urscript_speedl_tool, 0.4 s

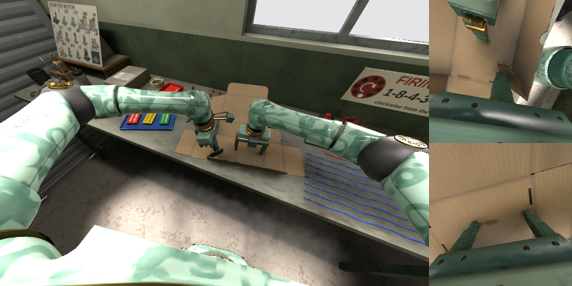R 146 496 359, 1 100 4, 97 0 -23, 96. L 6 457 337, 29 96 -7, -22 -1 -97, 0. Base. Camera 511, 0 78 62, 100 0 0

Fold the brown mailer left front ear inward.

speedl(in_tool([0.000, 0.000, 0.000, 0.00, 0.00, 0.00]), a=5) # right
rq_move(32) # right
speedl(in_tool([0.002, 0.012, 0.007, 0.00, 0.00, 0.00]), a=5) # left
rq_move(255) # left
set_base([0.000, 0.000, 0.000])
